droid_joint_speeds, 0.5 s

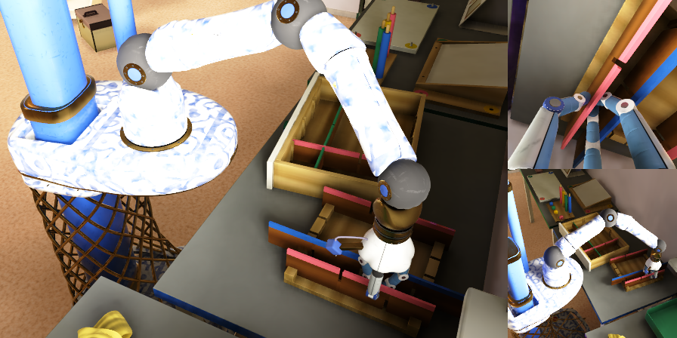R joints 0 63 -43 76 45 59 -127, 574 -239 58, 0 -1 -100, 24 97 -1, 0, tips 0 -11 146, 5 4 146, -5 4 146. Torso joints 521. Base. Camera 492 -811 791, -19 74 -65, 97 25 0

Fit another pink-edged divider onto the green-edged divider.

[-0.01, -0.06, -0.02, 0.00, -0.04, 0.05, 0.02, 0.75, 0.000, 0.002, -0.002, -0.004, -0.002, -0.005, 0.005, -0.002, -0.007, 0.000, 0.000, 0.000, 0.000]
